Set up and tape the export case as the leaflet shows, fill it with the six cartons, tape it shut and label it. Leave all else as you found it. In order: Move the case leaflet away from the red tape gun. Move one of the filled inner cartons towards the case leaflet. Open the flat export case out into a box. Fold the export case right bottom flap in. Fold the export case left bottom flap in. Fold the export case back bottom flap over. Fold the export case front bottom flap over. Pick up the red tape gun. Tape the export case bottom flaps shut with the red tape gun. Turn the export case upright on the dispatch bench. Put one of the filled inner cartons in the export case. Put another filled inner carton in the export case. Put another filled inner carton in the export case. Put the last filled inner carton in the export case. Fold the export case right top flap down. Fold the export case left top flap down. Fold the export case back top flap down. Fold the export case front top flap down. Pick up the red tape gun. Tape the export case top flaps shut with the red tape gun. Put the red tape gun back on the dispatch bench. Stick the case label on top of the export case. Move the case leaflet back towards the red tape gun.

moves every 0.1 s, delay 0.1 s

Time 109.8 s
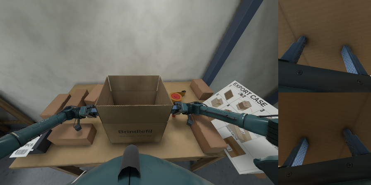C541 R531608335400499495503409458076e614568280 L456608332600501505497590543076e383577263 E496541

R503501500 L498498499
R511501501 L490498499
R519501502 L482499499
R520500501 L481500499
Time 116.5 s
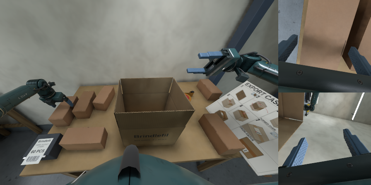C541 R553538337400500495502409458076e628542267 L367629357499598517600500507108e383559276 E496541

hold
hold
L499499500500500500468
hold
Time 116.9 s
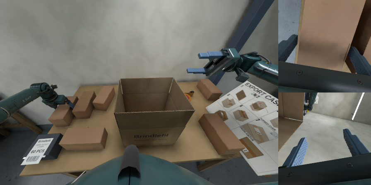C541 R553538337400500495502409458076e628542267 L367632357499598518600500507108e384559276 E496541

hold
hold
hold
hold
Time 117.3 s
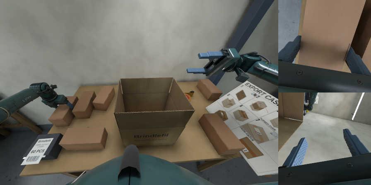C541 R553538337400500495502409458076e628542267 L367631357499598518600500507089e384559276 E496541

hold
hold
L501485500
R502503499 L501472500
R511519493 L500466501
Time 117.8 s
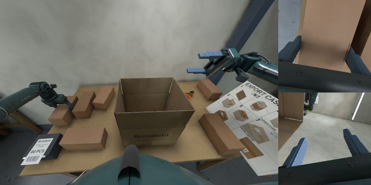C541 R553538337400500495502409458076e629542267 L368628357499599517600500507089e383559275 E496541

R520537488 L500468499
R525547486 L500471499
R525548485 L501473500
R525548485 L500475500
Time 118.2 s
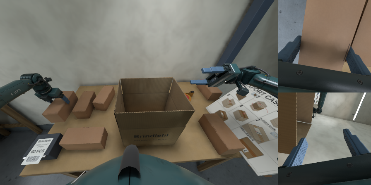C541 R561553333400500496502409458076e630544262 L367616357499598517600500507089e380554274 E496541

R525548485 L500474500
R525547485 L500475500
R525547485 L501475500
R525547486 L500475500
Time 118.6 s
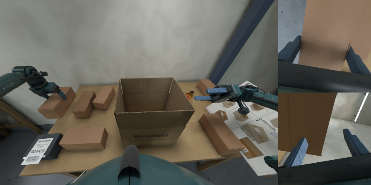C541 R571573326400499496502409458076e631546258 L367606357499598517600500507089e379550273 E496541

R525547486 L500474500
R525548485 L500474500
R523543486 L501476499
R515528491 L500484499
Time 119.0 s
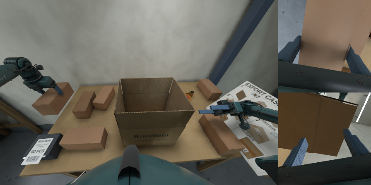C541 R582593320400499496502409458076e630551259 L367596357499598517600500507089e378546273 E496541

R505510497
L500498500
hold
R500500500500500499500 L501498500
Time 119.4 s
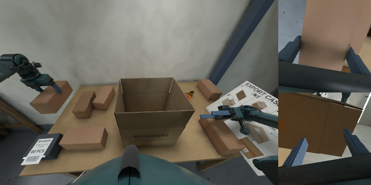C541 R584598319400499496502409458076e629554261 L367594357499598517600500507089e378545273 E496541

hold
L501498500
hold
hold
hold
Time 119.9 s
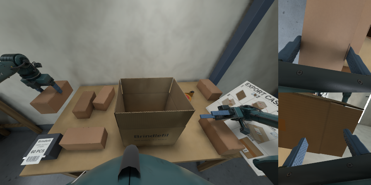C541 R584598319400500496501409458076e629554261 L368594357499598517600500507089e378545273 E496541

B500497504
B499491515
B499482528
B499476539
B500474541
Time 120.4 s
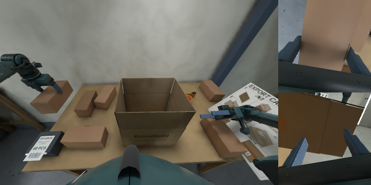C541 R584598319400500496501409458076e630554263 L368594357499598517600500507089e379545271 E496541

B499478535
B499486523
hold
hold
